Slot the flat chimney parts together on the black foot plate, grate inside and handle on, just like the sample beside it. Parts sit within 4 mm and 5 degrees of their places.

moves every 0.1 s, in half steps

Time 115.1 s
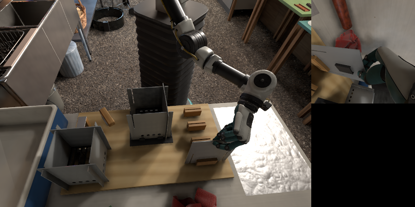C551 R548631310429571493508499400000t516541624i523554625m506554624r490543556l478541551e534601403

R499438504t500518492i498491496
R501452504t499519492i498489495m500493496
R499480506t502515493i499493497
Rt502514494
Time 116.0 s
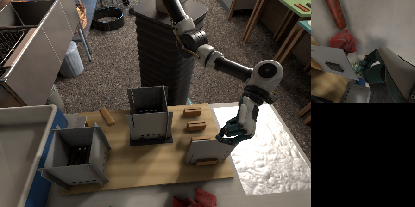C551 R547624310429570493508499400000t516547622i524553625m506551623r490543556l478541551e534600402

Rt499485502i501510501m500512503r500499505l501498507
Rt499481502i501511501m500514503r500499505l500499505
Ri501510501l500499503
Rt500492501i500505500r500500502l500500502
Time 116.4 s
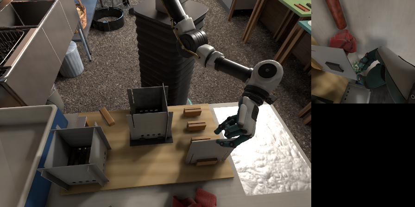C551 R547624310429570493508499400020t515529624i524565626m506565626r490541562l478539557e534600402

Ri499502500r500500502
Rr500500502l501500502
R501506504r500500502
R501526504498498500500
R501542506r500499501
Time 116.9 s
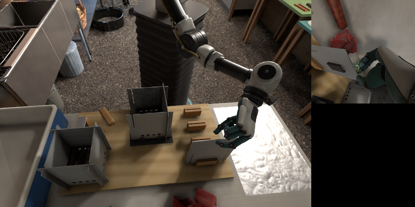C551 R548627310429571493508499400023t515528624i523566626m506566626r490541564l479539559e534601403

R501546504r500499501
R501542504498500500500
R499536504
R499526504r500500501
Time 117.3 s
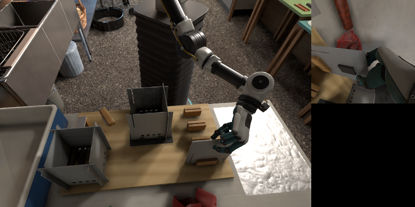C551 R548636311430570492509498400023t515528624i523566626m506566626r490540565l479539559e534602404

R500512502
hold
hold
R499494504t500504500i500494500m500494499
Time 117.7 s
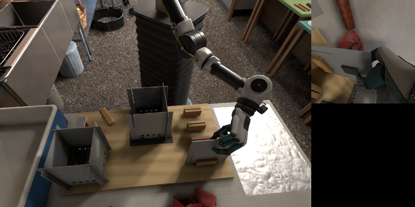C551 R548638310430571492509498400023t515528624i523566626m506566626r490540566l479539559e534602404

hold
Rt500504500i500494500m500494500
Rt500504500i500494500m500495500
Rt500504500i500494500m500495500
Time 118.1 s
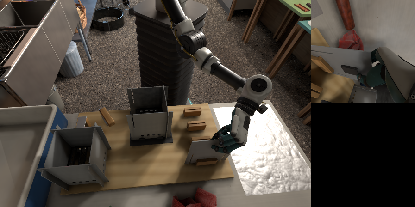C551 R548638311430571492509498400009t515533624i524557626m506558625r490540566l479539559e534602404

Rt500504500i500494500m500495500
Rt500504500i500494499m500495500
Rt500499500m500495500
Rt501508498i499495498m500497498r500500499
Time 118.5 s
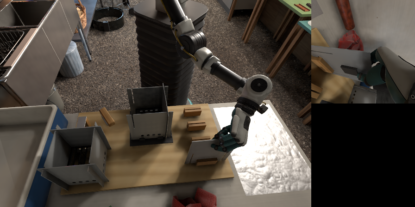C551 R548638310430571492509498400003t515535624i524553626m506553626r490540566l479539559e534602404

Rt502517494i497491496m500493495r500500497l500500497
Rt503526489i496487494m499489493
Ri497486494m499489493r500500497
Rt503516494i498489496m499491496r500500497l501501498
Rt503516493i497488495l501501498
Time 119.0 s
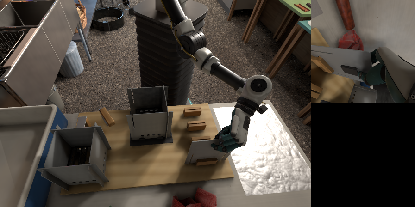C551 R548638310430571492509498400000t515540623i525552625m506552624r490540562l479540556e534602404

Rt503519492i495487495m499490495r500500497l501501498
Rt503522490i496486494m500489494l500500498
Rt503523489i496485493m500488493r500501497l500500498
R499492504l500500498
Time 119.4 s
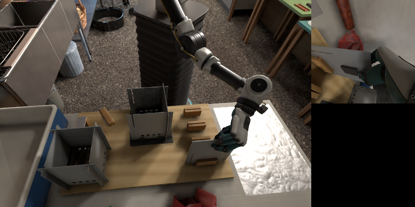C551 R548638310430571492509497400000t515540623i523552626m508552625r490541559l479540553e534602404

R499480504r500501498l500501498
R499462504
R501440504r499501498
R501424504
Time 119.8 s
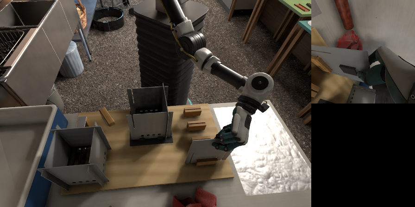C551 R548634310430571492509498400000t517540623i519551625m508552624r490542557l478541551e533603404

R501434506
R501448504
R502468502t499524489r500501500
R500482500
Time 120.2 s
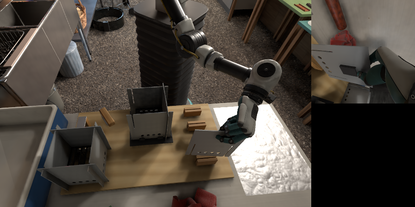C551 R548624311430571492509497400000t517540623i519551625m508551624r490542556l478541551e534601403

R500494502
hold
hold
R502482511500494500500t498522490m497490494
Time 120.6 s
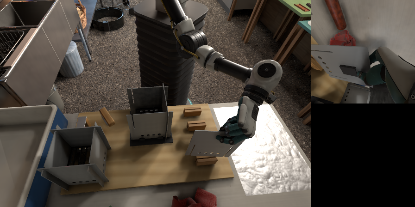C551 R548624310430571492509498400000t517540623i519551625m508551624r490543556l478541551e534601403

R500470516500486500500t497520491i501487494m497490495
R499460522500480500500t497519492m498491495
R498454528500476500500i501488495m499492496
R499446533500470500500t496518492i499491496
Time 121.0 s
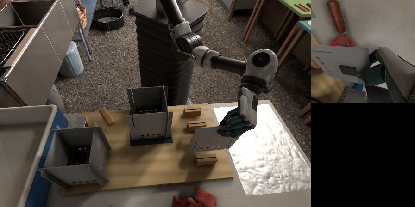C551 R548618314431571483521498402000t516539624i524551625m507551624r490543556l478541551e530606406

R498440534500466500500i498493498
R498436536500464500500i498495498
R500434537500464500500
R500434537500464500500t498517493i498492496
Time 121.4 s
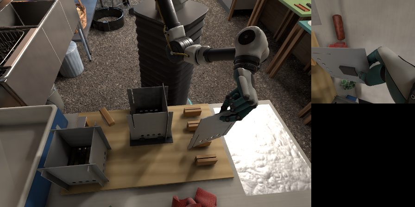C551 R548607320438571467545498411000t514540623i524552626m507552625r490543556l478541551e524612409

R498434536500462500500
R496436536500464500500
R498436536500464500500i497493497
R498436536502464500500
